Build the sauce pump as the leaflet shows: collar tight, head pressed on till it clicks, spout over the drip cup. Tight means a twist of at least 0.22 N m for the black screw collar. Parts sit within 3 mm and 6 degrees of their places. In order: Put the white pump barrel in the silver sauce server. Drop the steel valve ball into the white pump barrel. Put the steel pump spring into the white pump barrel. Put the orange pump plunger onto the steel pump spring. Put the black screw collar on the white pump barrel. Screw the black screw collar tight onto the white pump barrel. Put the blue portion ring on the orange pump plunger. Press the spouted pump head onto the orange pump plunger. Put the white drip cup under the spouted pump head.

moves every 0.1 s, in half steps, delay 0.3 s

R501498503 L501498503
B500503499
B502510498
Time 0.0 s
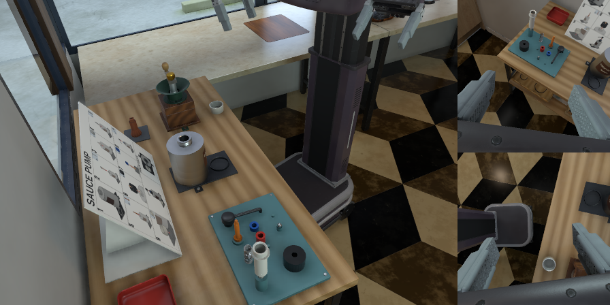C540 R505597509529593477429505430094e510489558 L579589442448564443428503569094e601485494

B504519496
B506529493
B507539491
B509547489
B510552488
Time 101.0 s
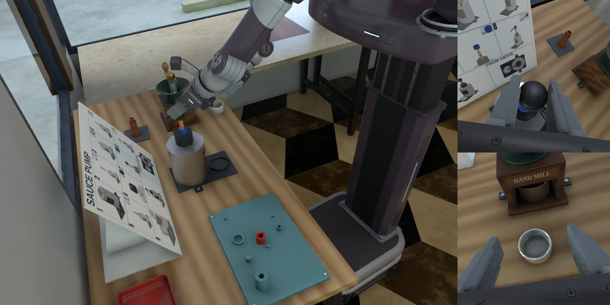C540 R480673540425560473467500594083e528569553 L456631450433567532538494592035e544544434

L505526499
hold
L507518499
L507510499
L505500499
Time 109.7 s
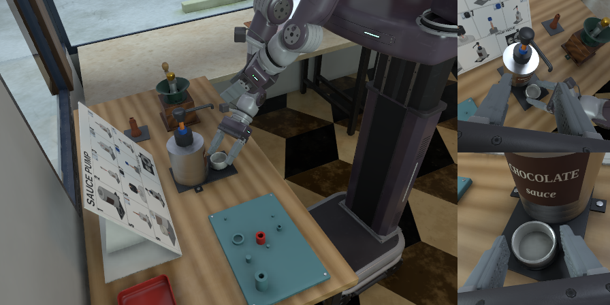C540 R481684460446560441426500568065e528582501 L494613440434568532538493592054e570516429

R545440546505492496500
R542436540505490496500e461422519 Le502500501
R533442530505490496500
R520458521504492498500
R515476513
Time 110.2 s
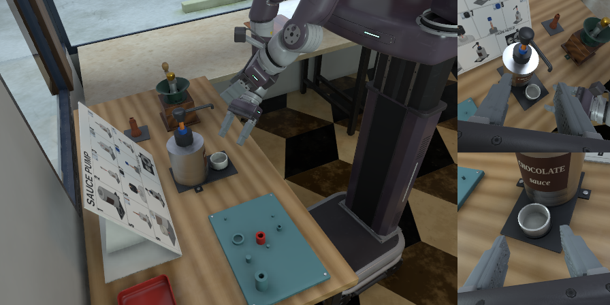C540 R493671472451564441423500564065e525566508 L494613440434568532538493592054e570516429

R509486505
Re489494499 Le502500501
hold
hold
hold
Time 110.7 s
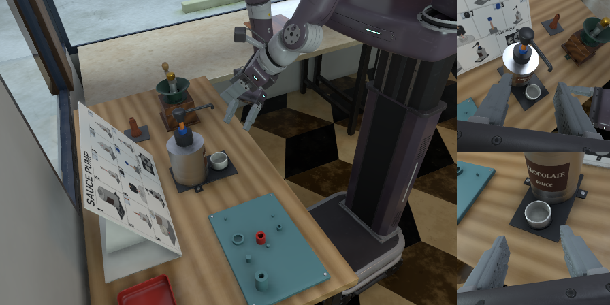C540 R496665475454565440421500561065e523558510 L494613440434568532538494592054e570516429

hold
hold
hold
hold
hold
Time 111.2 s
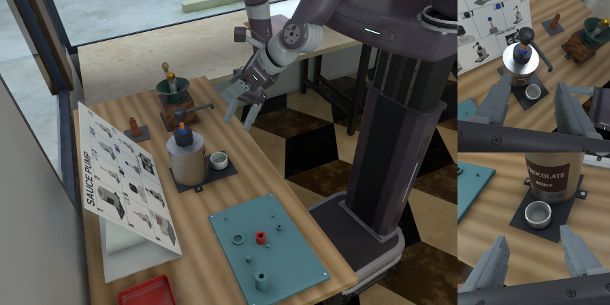C540 R496665475454565440421500561065e522558510 L494613440434568532538494592054e570516429

hold
hold
hold
hold
hold
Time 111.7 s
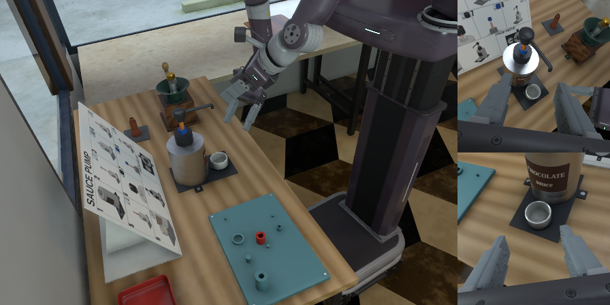C540 R496665475454565440421500561065e522558510 L494613440434568532538494592054e570516429

done
